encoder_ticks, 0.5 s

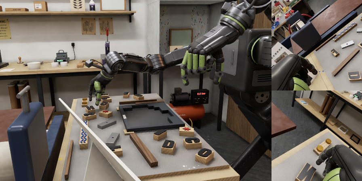R joints 71 7 -59 58 19 -101 107, 664 -132 70, 22 9 -97, 37 -93 0, 42, tips 15 7 124, 15 85 125, 6 44 74, -10 40 66, -21 39 59. L joints 88 89 -56 119 93 -83 27, 391 370 257, -1 -8 -100, -100 10 0, 42, tips 15 -7 124, 15 -85 125, 6 -44 74, -10 -40 66, -22 -39 60. Torso joints 382. Base. Camera 656 906 386, -17 -95 -26, -98 18 -2
2856,2129,1373,2711,2262,895,3267,42,15,7,124,15,85,125,6,44,74,-10,40,66,-21,39,59,3047,3059,1412,3396,3110,1107,2357,42,15,-7,124,15,-85,125,6,-44,74,-10,-40,66,-22,-39,60,382,0,0,2048

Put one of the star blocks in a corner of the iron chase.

2858,2089,1383,2612,2215,942,3363,40,14,9,124,15,84,125,6,44,75,-10,40,67,-20,39,60,2915,3090,1312,3561,3060,1356,2437,40,15,-9,124,15,-84,125,6,-44,75,-10,-41,66,-21,-39,60,382,0,0,2048
